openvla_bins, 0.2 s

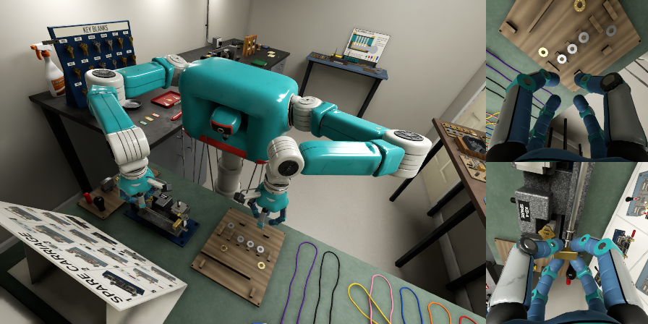R -293 103 628, -22 65 73, -87 21 -45, 16, tips 0 -15 122, 15 0 122, 0 14 122, -14 0 122. L 58 152 599, -14 76 64, -90 -37 25, 28, tips 0 21 123, 21 0 123, 0 -20 123, -21 0 123. Base. Camera 661, 14 -76 -64

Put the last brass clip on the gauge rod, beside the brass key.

128 128 128 128 128 128 2 128 128 128 128 128 128 128 128 128 128 128 128 128 128 128 128 128 128 56 128 128 128 128 128 128 128 128 128 128 128 128 128 128 128
